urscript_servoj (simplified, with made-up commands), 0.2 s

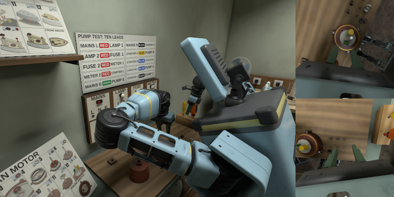R joints 150 61 -105 129 -81 82 51, 428 -249 218, 24 6 -97, 26 -96 0, 46. L joints 136 33 -91 119 -74 74 6, 406 49 209, 5 -27 -96, -99 -17 0, 39. Torso joints 397. Base. Camera -31 664 651, 63 -70 -33, -74 -67 1
right: servoj([2.6232, 1.0677, -1.8384, 2.2473, -1.4110, 1.4312, 0.8914])
right: rq_move(149)
left: servoj([2.3662, 0.5834, -1.5937, 2.0853, -1.2968, 1.2952, 0.1049])
left: rq_move(165)
set_torso([0.397])
set_base([0.000, 0.000, 0.0000])

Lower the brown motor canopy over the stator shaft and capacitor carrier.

right: servoj([2.6222, 1.0673, -1.8395, 2.2475, -1.4114, 1.4311, 0.8917])
left: servoj([2.3834, 0.6844, -1.6340, 2.1086, -1.2948, 1.3939, 0.1507])
left: rq_move(151)
